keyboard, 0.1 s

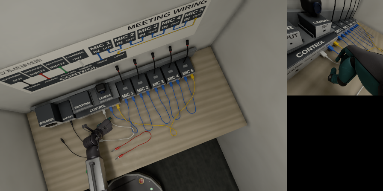R -266 1354 71, -27 94 19, 80 11 59, 9, tips 17 28 104, 18 68 105, 6 36 86, -9 31 78, -18 32 70. Base. Camera 1404, 0 98 18, 100 0 0

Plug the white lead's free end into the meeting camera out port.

> s8 q4 x1
